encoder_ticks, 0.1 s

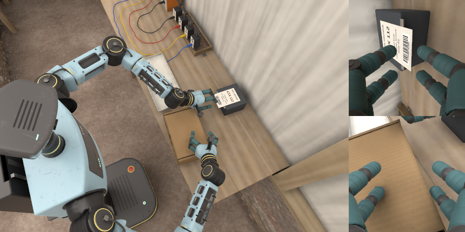R joints 37 43 -51 95 96 -45 51, 526 -57 100, 26 81 -53, 90 -40 -18, 61, tips 18 -39 131, 19 38 131, -19 39 131, -19 -39 131. L joints 82 29 -106 90 24 -53 88, 648 82 107, 80 -8 -60, -60 6 -80, 24, tips 18 20 131, 19 -20 131, -19 -20 131, -19 21 131. Torso joints 702. Base. Camera 283 -329 1101, 16 38 -91, 90 -43 -1
2473,2541,1467,3131,3137,1534,2629,61,18,-39,131,19,38,131,-19,39,131,-19,-39,131,2978,2373,844,3074,2321,1441,3052,24,18,20,131,19,-20,131,-19,-20,131,-19,21,131,702,0,0,2048

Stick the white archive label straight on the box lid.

2472,2540,1465,3131,3133,1536,2626,62,18,-39,131,19,38,131,-19,39,131,-19,-38,131,2956,2338,844,2996,2319,1481,3043,13,18,14,131,19,-15,131,-19,-16,131,-19,16,131,702,0,0,2048
